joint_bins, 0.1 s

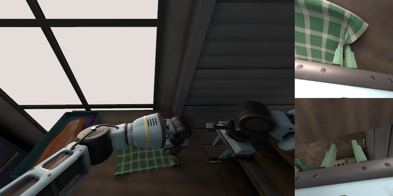R joints 95 69 -75 130 84 -92 -31, 376 -301 131, 0 1 -100, 100 1 0, 40. L joints 90 -9 -87 73 65 -92 89, 422 -122 14, 0 4 -100, 13 -99 -4, 7. Torso joints 432. Base. Head 0 38. Camera 186 0 555, 79 0 -61, 0 -100 0

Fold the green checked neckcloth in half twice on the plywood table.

128 128 128 128 128 128 128 93 128 129 128 129 128 128 128 16 128 128 128 128 128 128
